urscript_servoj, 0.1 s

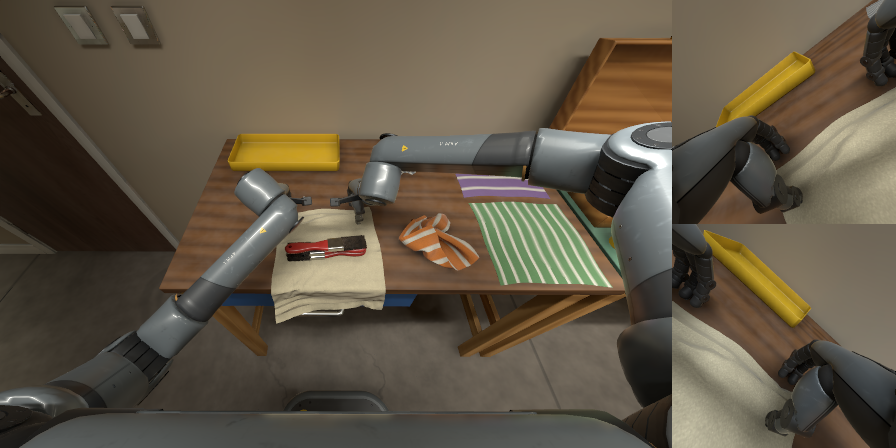R joints 81 49 -92 91 -127 50 -109, 598 -56 871, 1 0 -100, 99 12 1, 49, tips 17 14 124, 27 80 125, 6 80 125, -16 80 121. L joints 19 24 -32 107 4 -82 47, 583 142 870, 0 -1 -100, -99 -11 0, 50, tips 17 -14 124, 27 -79 125, 6 -80 125, -16 -81 121. Torso joints 667. Base. Head 0 52. Camera 125 0 1415, 62 0 -79, 0 -100 0
servoj([1.4114, 0.8524, -1.6050, 1.5883, -2.2178, 0.8731, -1.8965]) # right
rq_move(124) # right
set_thumb([0.017, 0.014, 0.124]) # right
set_index([0.027, 0.080, 0.125]) # right
set_middle([0.006, 0.080, 0.125]) # right
set_ring([-0.016, 0.080, 0.121]) # right
servoj([0.3235, 0.4196, -0.5590, 1.8614, 0.0771, -1.4236, 0.8260]) # left
rq_move(123) # left
set_thumb([0.017, -0.014, 0.124]) # left
set_index([0.027, -0.079, 0.125]) # left
set_middle([0.006, -0.080, 0.125]) # left
set_ring([-0.016, -0.081, 0.121]) # left
set_torso([0.667])
set_base([0.000, 0.000, 0.0000])
set_head([0.0022, 0.9075])

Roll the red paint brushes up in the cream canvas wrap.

servoj([1.4023, 0.8437, -1.6081, 1.5801, -2.2311, 0.8679, -1.8880]) # right
rq_move(123) # right
set_thumb([0.017, 0.013, 0.124]) # right
set_index([0.027, 0.079, 0.125]) # right
set_middle([0.006, 0.080, 0.124]) # right
servoj([0.3167, 0.4182, -0.5634, 1.8507, 0.0703, -1.4070, 0.8287]) # left
rq_move(122) # left
set_thumb([0.017, -0.013, 0.124]) # left
set_index([0.027, -0.080, 0.125]) # left
set_base([0.000, 0.000, -0.0001])
set_head([0.0044, 0.9065])
